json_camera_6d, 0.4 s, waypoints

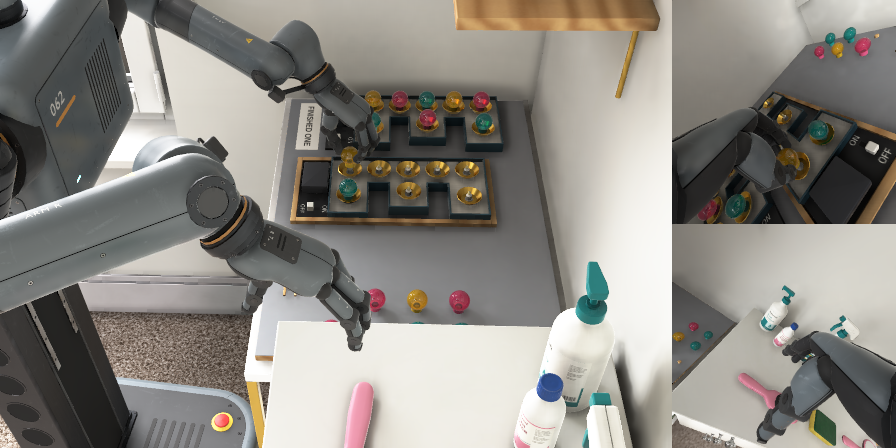R -34 92 871, 1 70 71, 99 10 -11, 96, tips 17 -13 122, 29 106 123, 6 107 125, -18 107 121. L 23 -136 1504, 3 70 71, -92 -26 29, 23, tips 17 -28 123, 25 -68 124, 6 -68 124, -13 -42 57. Camera 1850, -3 -70 -72
{"right": {"position": [-0.034, 0.092, 0.871], "rotation": [0.149, -0.707, 0.691, 0.989, 0.096, -0.115], "gripper": 0.096, "thumb": [0.017, -0.013, 0.122], "index": [0.029, 0.106, 0.123], "middle": [0.006, 0.107, 0.125], "ring": [-0.018, 0.107, 0.121]}, "left": {"position": [0.023, -0.136, 1.504], "rotation": [-0.388, 0.667, -0.637, -0.921, -0.256, 0.293], "gripper": 0.023, "thumb": [0.017, -0.028, 0.123], "index": [0.025, -0.068, 0.124], "middle": [0.006, -0.068, 0.124], "ring": [-0.013, -0.042, 0.057]}}

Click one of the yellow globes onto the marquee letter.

{"right": {"position": [-0.034, 0.092, 0.871], "rotation": [0.148, -0.707, 0.691, 0.989, 0.096, -0.114], "gripper": 0.096, "thumb": [0.017, -0.013, 0.122], "index": [0.029, 0.106, 0.124], "middle": [0.006, 0.107, 0.125], "ring": [-0.018, 0.107, 0.121]}, "left": {"position": [0.023, -0.129, 1.511], "rotation": [-0.388, 0.667, -0.637, -0.921, -0.256, 0.293], "gripper": 0.008, "thumb": [0.019, -0.048, 0.117], "index": [0.025, -0.057, 0.121], "middle": [0.006, -0.058, 0.120], "ring": [-0.013, -0.042, 0.057]}}
